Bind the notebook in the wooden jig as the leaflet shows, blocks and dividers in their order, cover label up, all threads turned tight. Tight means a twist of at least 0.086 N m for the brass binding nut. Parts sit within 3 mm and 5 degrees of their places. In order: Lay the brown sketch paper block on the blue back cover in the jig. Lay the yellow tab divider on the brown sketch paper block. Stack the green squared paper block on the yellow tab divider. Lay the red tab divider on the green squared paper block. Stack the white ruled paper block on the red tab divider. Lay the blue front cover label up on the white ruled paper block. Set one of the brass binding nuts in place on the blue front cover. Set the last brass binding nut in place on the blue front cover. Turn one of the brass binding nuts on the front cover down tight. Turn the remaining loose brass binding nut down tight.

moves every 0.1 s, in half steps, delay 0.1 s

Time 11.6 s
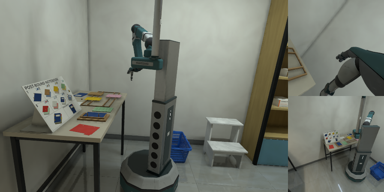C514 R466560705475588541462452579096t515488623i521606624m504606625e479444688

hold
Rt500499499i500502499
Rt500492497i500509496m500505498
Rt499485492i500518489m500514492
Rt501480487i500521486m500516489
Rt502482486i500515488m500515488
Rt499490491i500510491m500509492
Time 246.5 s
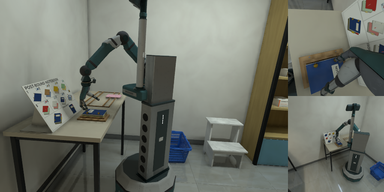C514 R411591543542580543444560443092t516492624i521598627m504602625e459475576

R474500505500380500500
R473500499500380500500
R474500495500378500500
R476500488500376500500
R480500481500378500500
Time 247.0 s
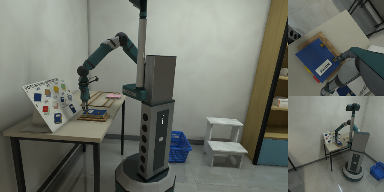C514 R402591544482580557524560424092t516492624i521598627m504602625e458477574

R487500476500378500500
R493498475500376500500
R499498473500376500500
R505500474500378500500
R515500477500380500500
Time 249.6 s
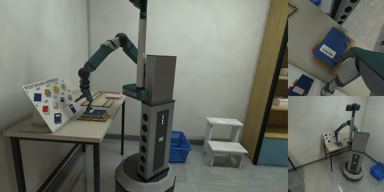C514 R396594541445580524574560469089t516492624i521594627m504599625e458478573

R525508522500622500500i501514494m501505500
R528508517500622500500i501514494
R532508510500622500500i501515493
R534508503500622500500i501516494
R536506494500620500500
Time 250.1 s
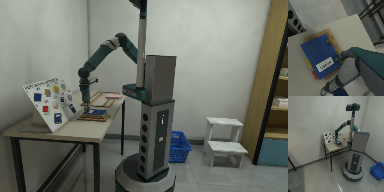C514 R404594546495580560506560420092t516492624i521596624m504603625e457477575

R532506489500618500500i501516496
R528506482499618498500i501517496
R522506475501618498500i502517496m501500500
R517506471499618498500i502516497m500499501
R510506468500616500500i502516497m500498501
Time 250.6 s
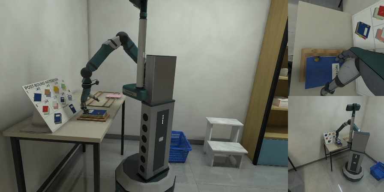C514 R414594542550580534434560455093t516492624i520596625m504604625e459475576

R503506466500616500500
R497506466499616498500
R489508468499616498500i503519494m501499500
R482508472500614500500i504521493m501499499
R477506475500614500500i504522493
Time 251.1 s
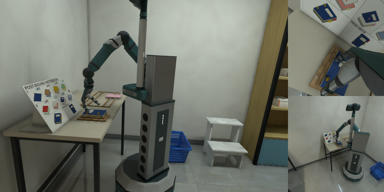C514 R415594532554580474428560534090t516492624i520594627m504601626e461474575

R471506479500616500500i504523492m501500499
R469506486500616500500i505524492
R465508493500618500500i505525491
R463508502500616500500i506526490m502500500
R463508508500616500500i506527489
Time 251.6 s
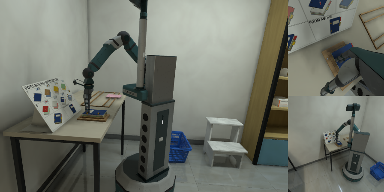C514 R406594526506580440493560580090t516492624i519595627m503601625e461475573

R467508515498618501500i507528489
R473510522500612500500i506527488
R485506512499572502500i499500500m500504501
R495502504i496485507
R500492500i496483507m500506500
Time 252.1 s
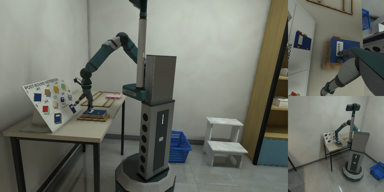C514 R398595530459580456555560559096t516492624i524617620m504597625e460476573

R504484499500492500500m500507500
R511484495500452500500i499494502
R520488488500410500500m499500500
R526494489498388501500m500498500
R529498492500384500500
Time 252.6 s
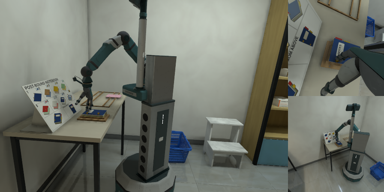C514 R402592528481580443526560576095t516492624i521601626m504603625e462474574

R529500500500384500500
R528500505500384500500m500499500
R526500512498386501500
R523500517500386500500
R517500524500386500500
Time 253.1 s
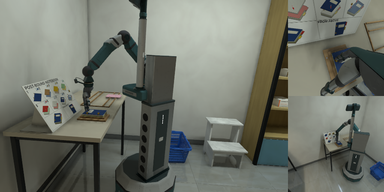C514 R411592529539580454448560561094t516492624i521601626m504601625e462473576

R513500525500386500500
R507500527500386500500
R503500528500386500500
R495500528500384500500
R489498528500384500500
